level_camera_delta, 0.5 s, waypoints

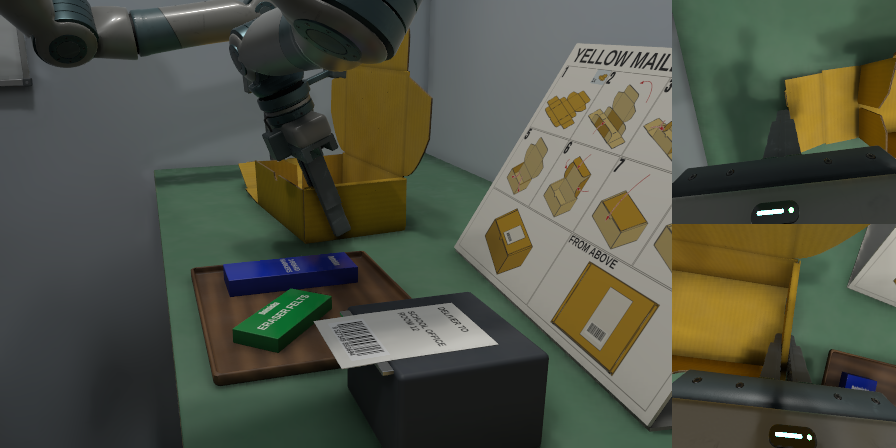R -1 267 897, 35 93 14, 38 0 -93, 9. L -116 238 1273, 8 100 -1, 39 -4 -92, 0. Base. Camera 290, 0 29 96, 100 1 0

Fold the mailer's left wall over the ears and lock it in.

R499499502501500500499 L509476479489500495501 B500500500
